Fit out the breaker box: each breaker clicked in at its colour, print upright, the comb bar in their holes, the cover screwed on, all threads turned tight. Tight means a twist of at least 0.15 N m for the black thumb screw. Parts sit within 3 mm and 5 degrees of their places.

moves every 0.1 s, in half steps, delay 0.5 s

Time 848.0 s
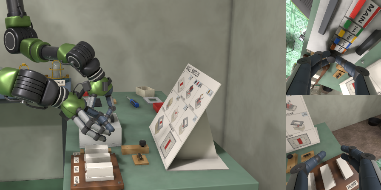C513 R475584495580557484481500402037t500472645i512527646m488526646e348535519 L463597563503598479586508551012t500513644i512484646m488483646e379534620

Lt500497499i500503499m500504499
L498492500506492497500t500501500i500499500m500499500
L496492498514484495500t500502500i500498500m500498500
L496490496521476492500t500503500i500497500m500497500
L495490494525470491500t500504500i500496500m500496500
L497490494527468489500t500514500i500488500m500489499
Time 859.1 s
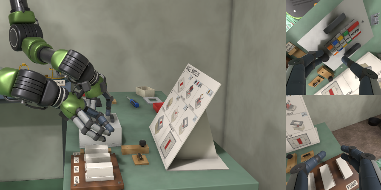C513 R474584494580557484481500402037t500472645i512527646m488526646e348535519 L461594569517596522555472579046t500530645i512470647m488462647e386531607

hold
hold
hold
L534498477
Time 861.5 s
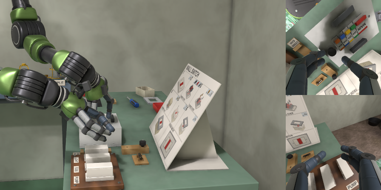C513 R475584494580557484481500402037t500472645i512527646m488526646e348535519 L468595559516596523554472579041t500530645i512472647m488471647e395525597

L437502556i500509499
L444504526
L470502479i500501500m500510499
L518498438m500504499
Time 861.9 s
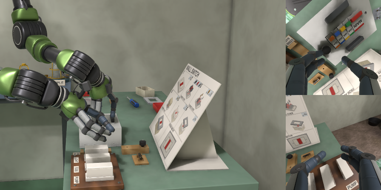C513 R474584494580557484481500402037t500472645i512527646m488526646e348535519 L466594564516596522554473579045t500530645i512464647m488471647e391528602

L559498426m500501500
L577498448
L570498479m500499500
L533498513
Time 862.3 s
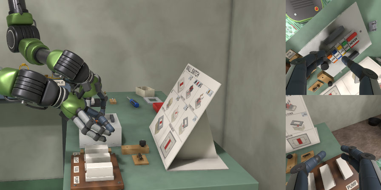C513 R474584495580557484481500402037t500472645i512527646m488526646e348535519 L458595569516596522554473579041t500530645i512472647m488470647e385531608

L497496534
L465496548
L447498554
L436502561
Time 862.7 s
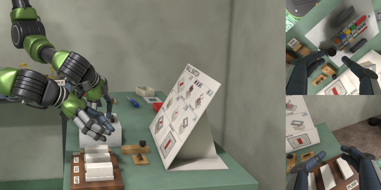C513 R475584494580557484481500402037t500472645i512527646m488526646e348535519 L468595559516596523554472579041t500530645i512472647m488471647e395525597

L439502556i500509499
L446504523m500505499
L470502477i500501500m500510499
L516498438m500504500
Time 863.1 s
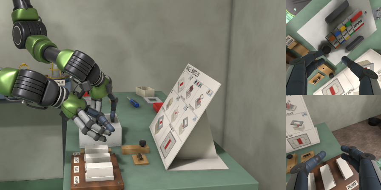C513 R474584494580557484481500402037t500472645i512527646m488526646e348535519 L466594564516596522554473579045t500530645i512464648m488471647e391528602

L559498426i500499500m500501500
L577498448
L570498481
L534498515
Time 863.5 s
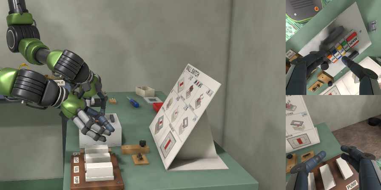C513 R474584495580557484481500402037t500472645i512527646m488526646e348535519 L458595569516596522554473579041t500530645i512472647m488470646e385531608

L497498534
L467498548
L449498551
L436502561
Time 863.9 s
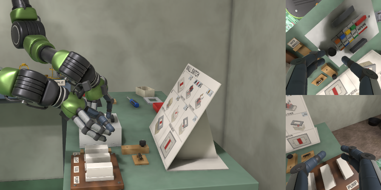C513 R475584494580557484481500402037t500472645i512527646m488526646e348535519 L468595559516596523554472579041t500530645i512471647m488471647e395525597

L437500556i500509499
L444504526i500506499
L462502484i500502499m500510499
L480498464i500499500m500504500
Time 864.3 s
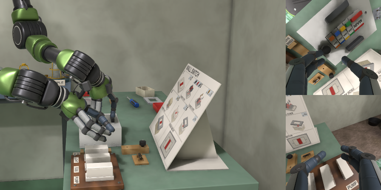C513 R474584494580557484481500402037t500472645i512527646m488526646e348535519 L466594564516596522554473579045t500530645i512464647m488471646e391528602

Li500499500m500501500
L497500486
hold
hold
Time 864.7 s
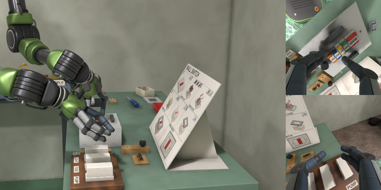C513 R474584495580557484481500402037t500472645i512527646m488526646e348535519 L458595569516596522554473579041t500530645i512472646m488470647e385531608

hold
hold
L504500502492494503500t500497500i500504500m500504500
L510502499487486507500t500496500m500505500
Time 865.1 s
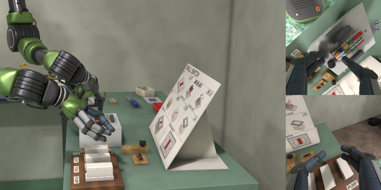C513 R475584494580557484481500402037t500472645i512527646m488526646e348535519 L457595565516596523555472579041t500530645i512471646m488471647e386530605

L518504496481478510500i500504500m500505500
L520504496477474512500t500496500i500504500
L520504496475472513500m500503499
L520504498473470513500m500501500
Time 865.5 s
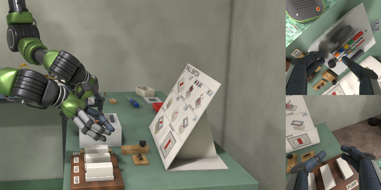C513 R474584495580557484481500402037t500472645i512527646m488526646e348535519 L457595565516596522554473580040t500529645i512472646m488472647e386530605

L518502498477474512500t500496499i500503499m500504499
L514500499481480510500t500501500i500499500m500499500
Lt500501501i500500501m500499501
L504498500494494503500i500499501m500499501
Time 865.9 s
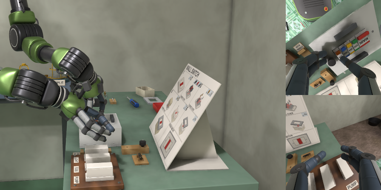C513 R475584494580557484481500402037t500472645i512527646m488526646e348535519 L460596564507599512544486589030t500524645i512477646m488477646e390529604

hold
hold
hold
L498500502t500494500i500505500m500506500
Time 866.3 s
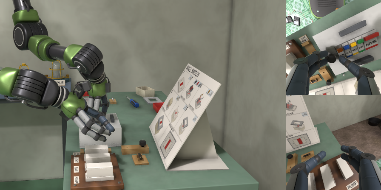C513 R475584495580557484481500402037t500472645i512527646m488526646e348535519 L462596563501600501533499594029t500523645i512478646m488478646e394528604

L498502502
Lt500494500i500505500m500506500
Lt500494500i500505500m500506500
Lt500494500i500505500m500501500
L498500502500502500500t500494500i500506500m500500499
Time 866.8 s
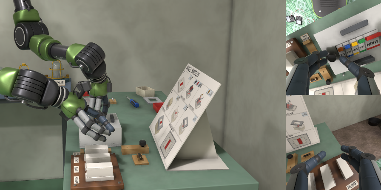C513 R474584495580557484481500402037t500472645i512527646m488526646e348535519 L463596563500600500532500595027t500523646i512478647m488478647e394528604

L498500502500512500500t500495498i500504499m500506498
L498500502500524500500t500488494i500509496m500513496
L498500502500536500500t500484492i500513494m500516494
L498498502500542498500t500486493i500512495m500514495
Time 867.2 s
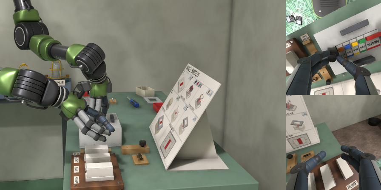C513 R474584494580557484481500402037t500472645i512527646m488526646e348535519 L463596563500600500532500595016t500516646i512484647m488483648e394528604

L498498502500546498500t500484493i500513495m500515495
L498498502500548498500t500483491i500514494m500516494
L498498502500550500500t500481490i500516493m500518493
L498498502500550500500
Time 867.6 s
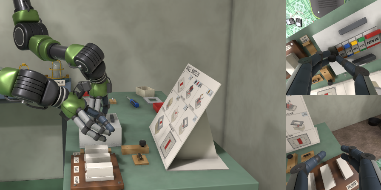C513 R475584495580557484481500402037t500472645i512527646m488526646e348535519 L463597563500600500542500591012t500514645i512485647m488484647e393529605

L498498504500550500500i500515494
L498498504500550498500
L498498504500550498500
L498498504500550498500
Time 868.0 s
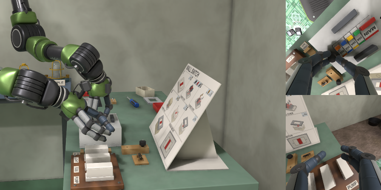C513 R475584495580557484481500402037t500472645i512527646m488526646e348535519 L463597563500600500564500577011t500514645i512486646m488484647e389530609

L498498504500550500500
L498498504502550500500
L498498504502546500500
L498496504500542498500
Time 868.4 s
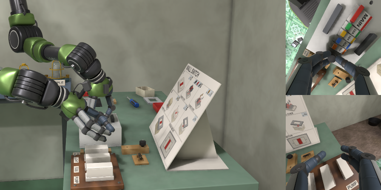C513 R475584494580557484481500402037t500472645i512527646m488526646e348535519 L463597563500600499583500556011t500514645i512486646m488485647e385532612

L498498504500528498500
hold
hold
L498498504500504500500
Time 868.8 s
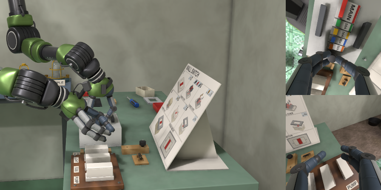C513 R475584494580557484481500402037t500472645i512527646m488526646e348535519 L463597562500600500595500532011t500514645i512486646m488485647e383533615

hold
hold
hold
L498496504t500490496i500508497m500509497
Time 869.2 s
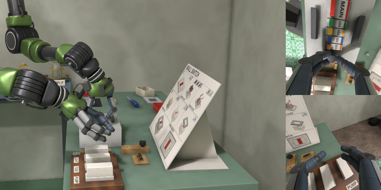C513 R474584494580557484481500402037t500472645i512527646m488526646e348535519 L463597562501600499598499521011t500514645i512486646m488485647e381533617

Lt500501500i500501500m500501500
Lt500501500i500499500m500499500
L499496506500500500500t500502500i500498500m500497500
L499498506500490500500t500503500i500497500m500496500
L498500504500478500500t500506500i500494500m500495500
L498500502500468500500t500506500m500496499
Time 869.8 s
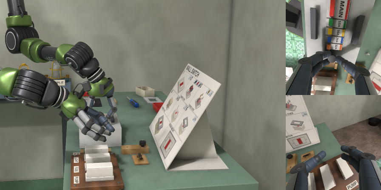C513 R475584494580557484481500402037t500472645i512527646m488526646e348535519 L463597562500600499598500520013t500515645i512485646m488484647e381533617

L498500500500462500500m500497499
L498500500500458500500m500499500
L498498500500456500500
L498498500500456500500
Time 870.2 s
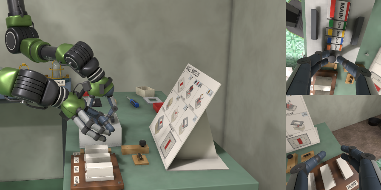C513 R474584495580557484481500402037t500472645i512527646m488526646e348535519 L463596563500600499597500524021t500519645i512481647m488479647e381533616

L496498500500456500500
L496498502500456500500
L496498500500456500500
L498498502500456500500
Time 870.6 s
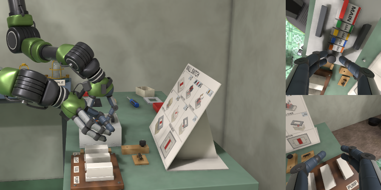C513 R475584495580557484481500402037t500472645i512527646m488526646e348535519 L463597563501600499589500546028t500523645i512478647m488477647e384532614

L498498502500454500500
L498498502500454502500
L496500502500456502500
L498498500500456500500
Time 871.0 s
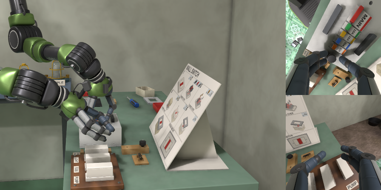C513 R475584495580557484481500402037t500472645i512527646m488526646e348535519 L463596563501600499575500566028t500523645i512478647m488477647e387531611

L496498500500458500500
L498496500500462500500
L498496502500470500500
hold
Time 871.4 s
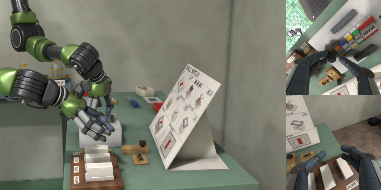C513 R475584495580557484481500402037t500472645i512527646m488526646e348535519 L463596563501600499555500583028t500523645i512478647m488477647e390530607

hold
hold
hold
L498500500t500497501i500504500m500505500
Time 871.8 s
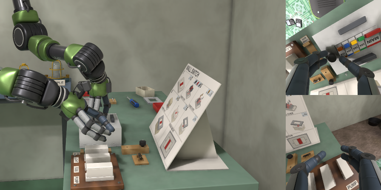C513 R475584495580557484481500402037t500472645i512527646m488526646e348535519 L463596563501600499536500593028t500523645i512478647m488477647e393528605

Lt500496501i500505500m500506500
Lt500496500i500505500m500506500
L498500502t500494500i500505500m500506500
L498500502t500494500i500505500m500506500
Lt500495500i500505500m500501499
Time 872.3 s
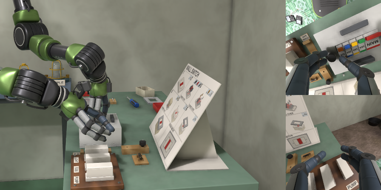C513 R475584495580557484481500402037t500472645i512527646m488526646e348535519 L463596563501600500532500595027t500522645i512478647m488478647e394528605

L498500502500510500500t500496499i500503499m500505498
L498500504500522500500t500489495i500509496m500511496
L500500502500534500500t500485493i500512495m500515495
L500498502500542500500
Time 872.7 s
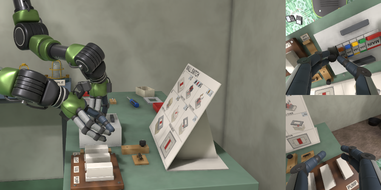C513 R475584494580557484481500402037t500472645i512527646m488526646e348535519 L463596563501600499533500595016t500516646i512484647m488483648e394528605

L500498502502546500500t500485493i500513495m500515494
L498498504502546500500t500483492i500515494m500516494
L498498504500548500500t500481491i500517493m500517493
L498498504500548498500m500518493
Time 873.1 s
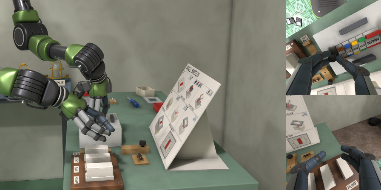C513 R475584495580557484481500402037t500472645i512527646m488526646e348535519 L463597563500600499541500591013t500514645i512485647m488484647e392529606

L498498504500548498500i500517493
L498498504500548498500t500481491
L496498504500548500500
L497498506500548500500
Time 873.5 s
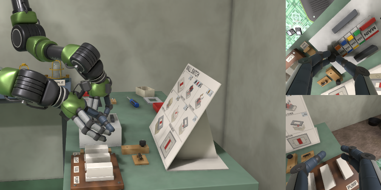C513 R475584494580557484481500402037t500472645i512527646m488526646e348535519 L463597563500600500563500578012t500514645i512485647m488485647e389530608

L497498506500546500500i500520492m500514494
L497498508502540500500
L497498508502528500500
hold
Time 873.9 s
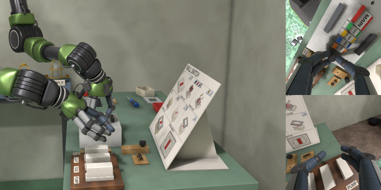C513 R475584494580557484481500402037t500472645i512527646m488526646e348535519 L463596562501600499581500558011t500514645i512484647m488487646e386532611

L495498511500508500500
hold
Li500522491m500511495
hold
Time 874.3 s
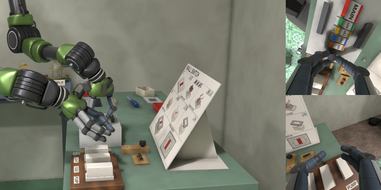C513 R475584494580557484481500402037t500472645i512527646m488526646e348535519 L464596562501600499592500539011t500514645i512483647m488489646e384532614

R498496504502504498500 Lt500490496i500512496m500506498
R499492506508508497500 Lt500501500i500501500m500500499
R501490510516516494500 L495490511t500502500i500499500m500498500
R504486518523522492500 L495478511t500503500i500498500m500497500
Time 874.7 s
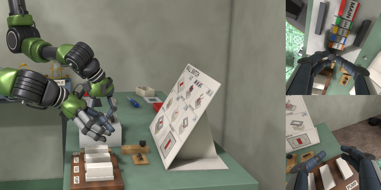C513 R475584494580557484481500402037t500472645i512527646m488526646e348535519 L464596562501600499593500537010t500514645i512483647m488489646e383532614

R509484525529528489500 L495462513502504498500t500503500i500497500m500496500
R511484533533530489500 L497448512499508490500t500507500i500493499m500491499
R516486537537530488500 L497448514500514482500t500514500i500488499m500484499
R518490540539528490500 L498456520501522472500i500491499
R518492542539528492500 L499466532503526466500m500492500
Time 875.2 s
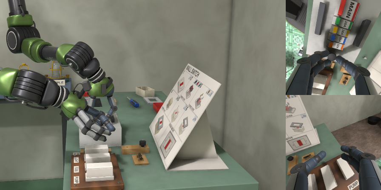C513 R475583495580557483475506403037t500472645i512527646m488526646e347535520 L463596562501600499593500536015t500516645i512481648m488486647e383533615

R518490544540526494500 L499474548506528463500
R521490548540526496500 L500478562508528463500
R521492550542524498500 L502480576513528465500
R523494552542524498500 L505484588517528464500
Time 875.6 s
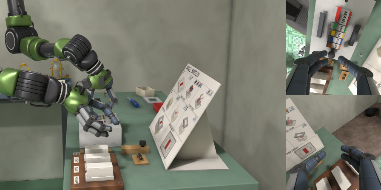C513 R477581500581556480461525412037t500472645i512527646m488526646e345535520 L463588564507600499595494532035t500526645i512472647m488475646e378534619

R523496550542524500500 L506486598523526466500
R523496550542524502500 L507488608527524465500
R523496550543524504500 L508488616529522467500
R523498550543524504500 L509490626533520471500
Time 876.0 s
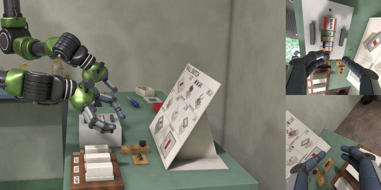C513 R481579507579558481449545427037t500472645i512527646m488526646e345535520 L464584572527596501595473516044t500531645i512469646m488470646e367535629

R523500550541524506500 L509494632536516474500
R523502548541524508500 L510494636538514476500
R523502548541524510500 L512496638538510480500
R523504546541524510500 L512498640539508484500
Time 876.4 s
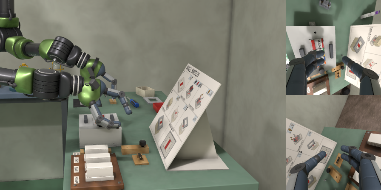C513 R485579515576563485440560448037t500472645i512527646m488526646e348535520 L466581588545589507589455497044t500531645i512469646m488470646e355533638

R523506546539524512500 L512498640539506486500
R520510544540524514500 L517496635537504488500
R520510544538524516500 L529490628535502488500
R520514542538524518500 L538486621533502491500
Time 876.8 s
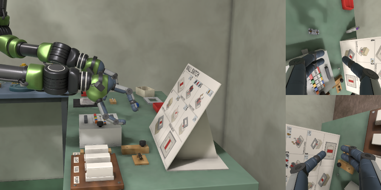C513 R488580524572569490432567472037t500472645i512527646m488526646e353534520 L468580610559579519581445479044t500531645i512469646m488470646e343530639

R520516542536524519500 L540484617531502493500
R520518540536526521500 L524494616530502499500
R518520538534526523500 L498508623533504505500
R516522535533526525500 L483516628535506511500
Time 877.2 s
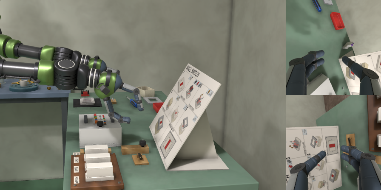C513 R492581531566575497425566497037t500472645i512527646m488526646e359534521 L471580633565569532576445464044t500531645i512469646m488470646e338530631

R515526533531526525500 L485516634537510512500
R515532529529526527500 L497512635538514514500
R515538527527526529500 L506510636536518517500
R514542523525526532500 L509510630534522521500
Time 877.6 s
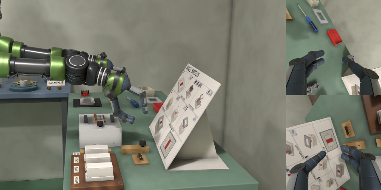C513 R496584538557582504419555521037t500472645i512527646m488526646e367532524 L476578653567560543574451454044t500531645i512469646m488470646e344531623

R512546519522526536500 L510510618532526523500
R509548513518526536500 L508510598528530523500
R507548509514524539500 L504510578524530524500
R503540506510520535500 L501510554518528522500
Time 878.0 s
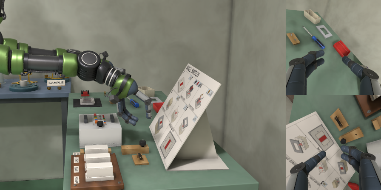C513 R498589544546588512417537542037t500472645i512527646m488526646e377529526 L475581675566555551573467440044t500531645i512469646m488470646e353533619

R500530502507514527500 L499508530512522517500
R498518500504508518500 L497504512507514511500
hold
hold
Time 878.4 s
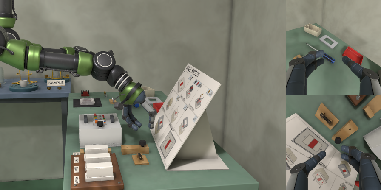C513 R500597547530594517419515557037t500472645i512527646m488526646e390524529 L477582694568554550565488425044t500531645i512469646m488470646e365534625

hold
hold
hold
hold
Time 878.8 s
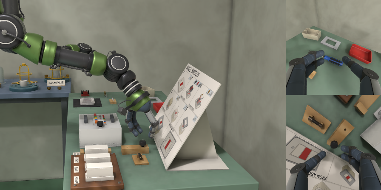C513 R501603548517597519423501564037t500472645i512527646m488526646e398518531 L477584699568557546556499417044t500531645i512469646m488470646e369535628

hold
L498498496500502500500
L497496494
hold
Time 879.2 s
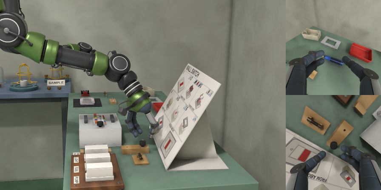C513 R501603548516597519423500564037t500472645i512527646m488526646e399518531 L477584699568557546556500417044t500531645i512469646m488470646e369535628

L498496496500500500500
hold
L498498498
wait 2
R496506496
